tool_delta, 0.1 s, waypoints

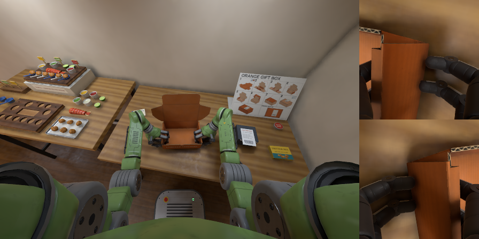R 127 725 344, -46 86 -21, -89 -45 8, 9, tips 19 -12 126, 18 13 127, -18 14 126, -18 -12 127. L -103 727 337, 49 86 -17, -87 47 -15, 20, tips 18 15 129, 18 -21 129, -18 -29 129, -18 8 126. Base. Head 0 54. Camera 1598, 0 81 59, 100 0 0

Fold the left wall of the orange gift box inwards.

R501492518495504501491t500509496i500481488m500483490r500520489 L501505518501506501499t500500500i500501500m500506500r500498501 B501500500 E502499
